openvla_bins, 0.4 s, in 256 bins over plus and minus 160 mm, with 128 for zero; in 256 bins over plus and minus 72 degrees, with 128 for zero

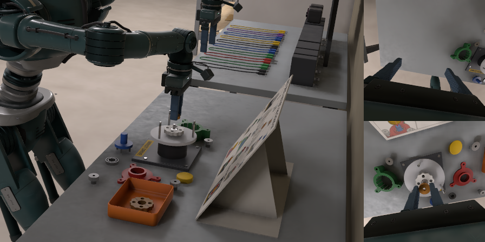R -17 -21 1656, -9 93 36, -25 33 -91, 27. L 86 -254 1967, -8 93 37, -27 33 -90, 110. Base. Camera 1540, 8 -93 -37

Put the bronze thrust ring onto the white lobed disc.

127 145 135 128 128 128 39 128 128 128 128 128 128 255 128 128 128
